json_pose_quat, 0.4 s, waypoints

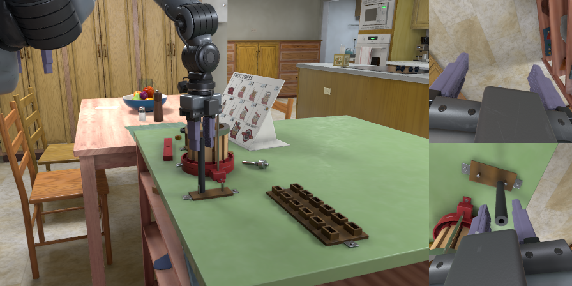R 243 -490 134, -1 0 -100, -83 56 1, 36. L 387 63 298, 0 0 -100, 0 -100 0, 94. Base. Camera -613 -698 380, 94 19 -27, 20 -98 0
{"right": {"position": [0.243, -0.490, 0.134], "rotation": [0.003, 0.467, -0.884, -0.002], "gripper": 0.036}, "left": {"position": [0.387, 0.063, 0.298], "rotation": [0.000, -1.000, 0.000, 0.000], "gripper": 0.094}, "base": [0.000, 0.000, 0.000]}

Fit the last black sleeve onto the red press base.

{"right": {"position": [0.243, -0.490, 0.135], "rotation": [0.003, 0.471, -0.882, -0.002], "gripper": 0.000}}
